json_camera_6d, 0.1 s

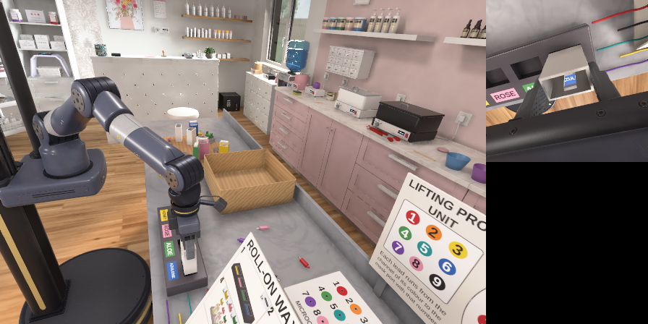R -146 221 676, -6 88 48, 34 47 -81, 57. Base. Camera 645, 7 -88 -47
{"arm": {"position": [-0.146, 0.221, 0.676], "rotation": [0.936, -0.112, 0.333, 0.345, 0.468, -0.813], "gripper": 0.057}, "base": [0.000, 0.000, 0.000]}

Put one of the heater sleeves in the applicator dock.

{"arm": {"position": [-0.146, 0.225, 0.678], "rotation": [0.936, -0.112, 0.333, 0.345, 0.469, -0.813], "gripper": 0.046}, "base": [0.000, 0.000, 0.000]}
